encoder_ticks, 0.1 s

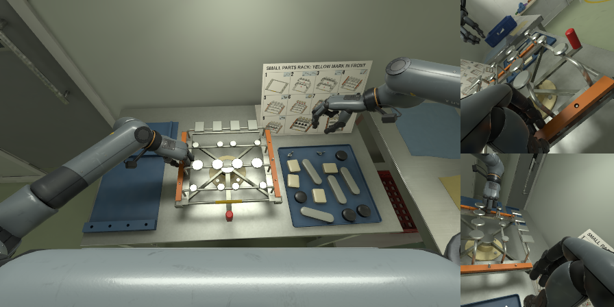R joints 58 86 -79 97 142 -43 -57, 520 -298 229, -14 22 -97, 58 81 10, 22, tips 17 27 124, 25 66 125, 6 66 124, -13 40 67. L joints 12 51 -36 108 79 -61 -60, 450 176 100, 4 0 -100, -1 100 0, 13, tips 17 -31 123, 25 -61 124, 6 -60 125, -13 -42 56. Torso joints 869. Base. Head 0 60. Camera 117 0 753, 50 0 -87, 0 -100 0
2713,3026,1153,3154,3658,1559,1400,22,17,27,124,25,66,125,6,66,124,-13,40,67,2188,2634,1642,3272,2943,1350,1368,13,17,-31,123,25,-61,124,6,-60,125,-13,-42,56,869,0,0,2048,2047,2730

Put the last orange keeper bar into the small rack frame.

2713,3026,1153,3154,3658,1559,1400,22,17,27,123,25,66,125,6,66,125,-13,40,66,2188,2630,1638,3265,2940,1354,1363,0,17,-44,120,25,-55,122,6,-54,122,-13,-42,56,869,0,0,2048,2048,2730
